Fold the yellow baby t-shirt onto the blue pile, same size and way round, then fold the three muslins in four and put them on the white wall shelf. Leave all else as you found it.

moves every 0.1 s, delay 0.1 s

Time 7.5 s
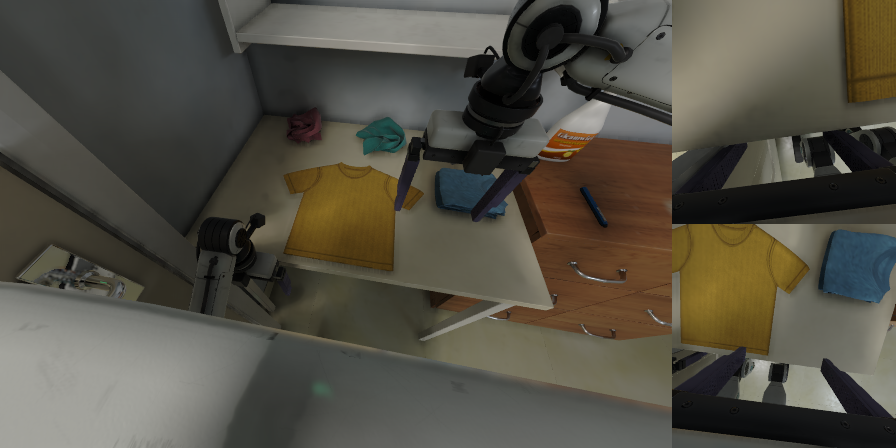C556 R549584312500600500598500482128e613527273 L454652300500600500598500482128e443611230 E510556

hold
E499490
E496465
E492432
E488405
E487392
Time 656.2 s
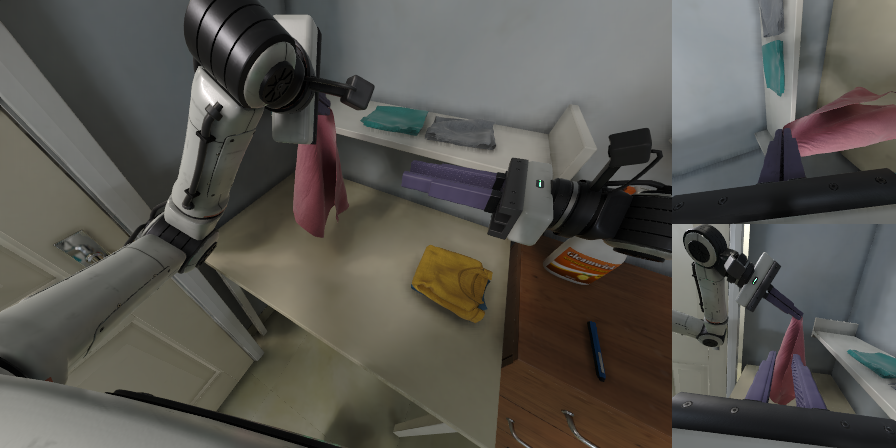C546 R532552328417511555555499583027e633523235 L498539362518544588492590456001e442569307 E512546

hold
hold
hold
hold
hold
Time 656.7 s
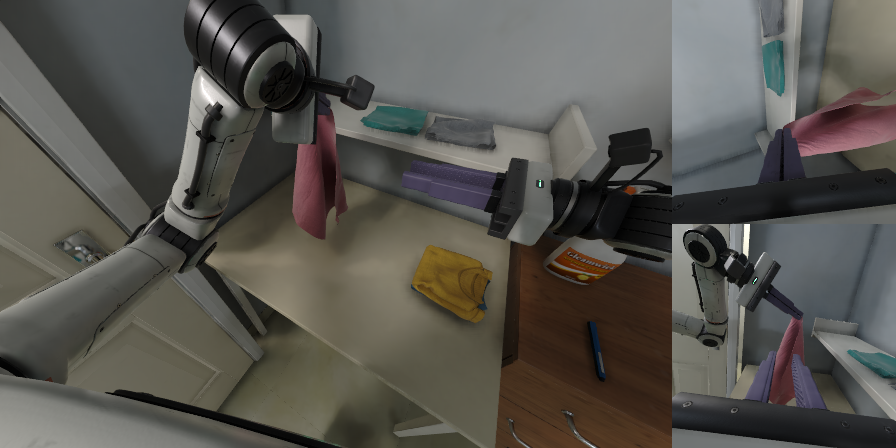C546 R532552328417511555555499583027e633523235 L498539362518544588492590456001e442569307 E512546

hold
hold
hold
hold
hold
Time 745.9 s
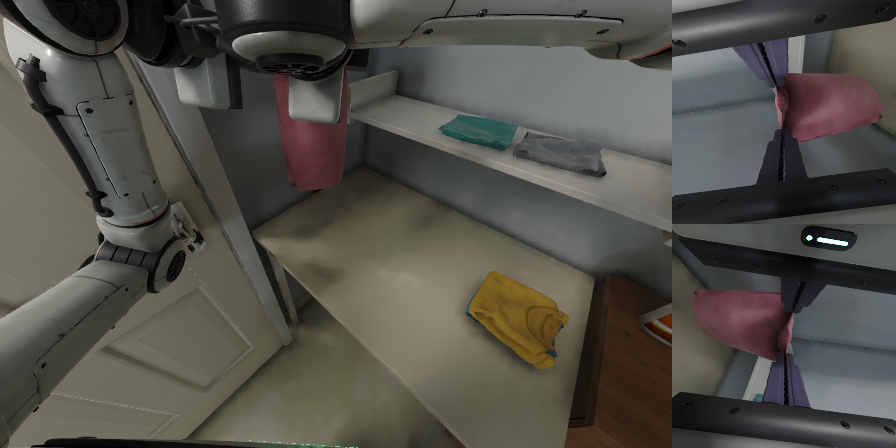C546 R503521351509531594510405531002e572503290 L481520358531532590490595470003e433569299 E503546

R502502503 B542498441
L502500501 B543498439
B540498442
B534498451
B524499465
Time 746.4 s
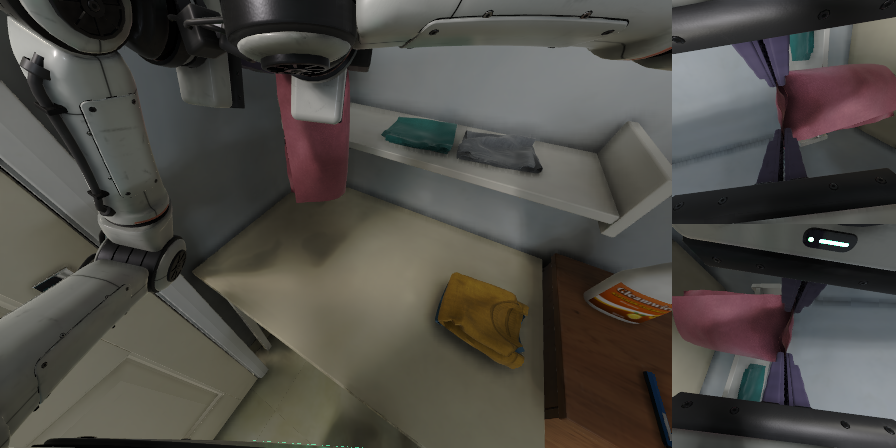C546 R503521351509532594511406531002e573502289 L482521358531532589490595469003e433569297 E503546

R499499499 B512500482
L498499497
R497498497
hold
L500500501
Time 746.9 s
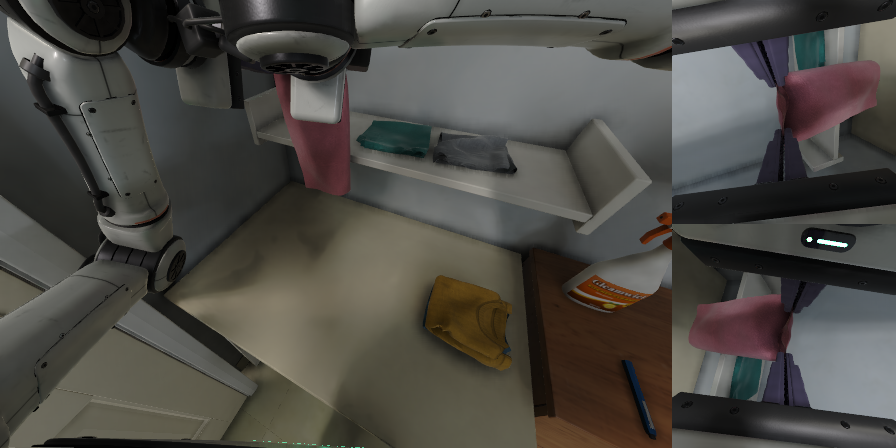C546 R503521351509532594510405531002e572502290 L481521358531532590490595470003e433569298 E503546

hold
hold
hold
hold
hold
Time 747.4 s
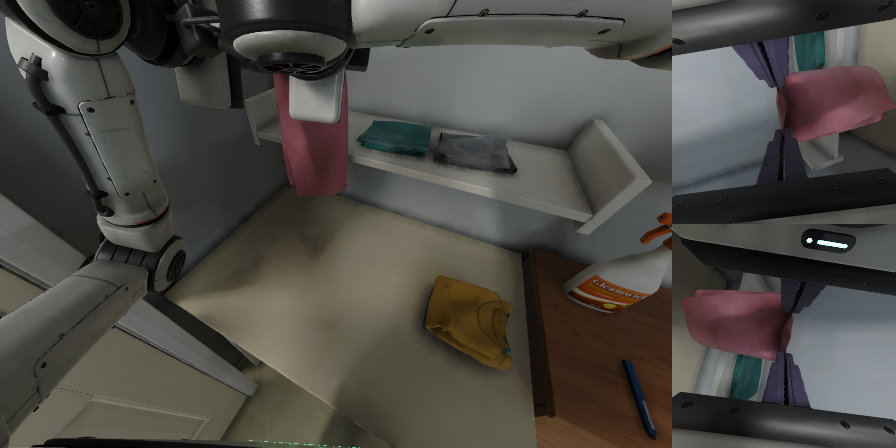C546 R503521351509532594511405531002e572502290 L481521358531532590490595470003e433569298 E503546

hold
hold
E500499
E500484
E500457
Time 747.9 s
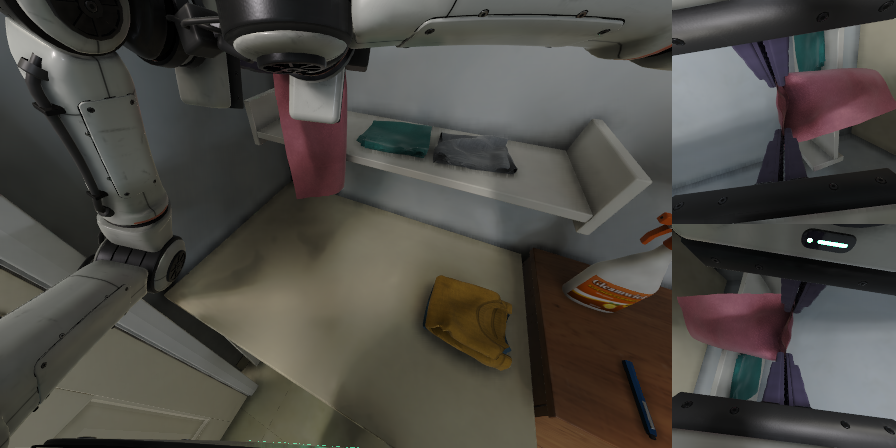C546 R503521351509532594511406531002e572502289 L481521358531532590490595470003e433569298 E503546

E500431
E500421
E500434
hold
hold
